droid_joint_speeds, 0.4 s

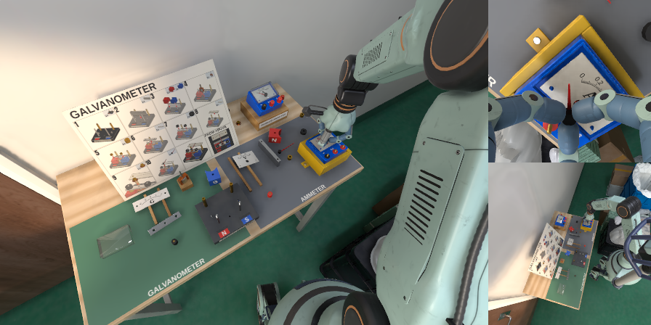R joints 11 27 104 2 43 31, 469 -88 92, -1 1 -100, 73 -69 -2, 8, tips 0 -12 132, 11 5 131, -11 5 132. Torso joints 291. Base. Camera 41 205 678, 53 -3 -85, -7 -100 0

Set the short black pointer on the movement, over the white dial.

[0.04, 0.05, -0.06, 0.01, 0.01, 0.08, 1.00, 0.000, 0.000, 0.000, 0.000, 0.000, 0.000, 0.000, 0.000, 0.000, 0.000, 0.000, 0.000, 0.000]
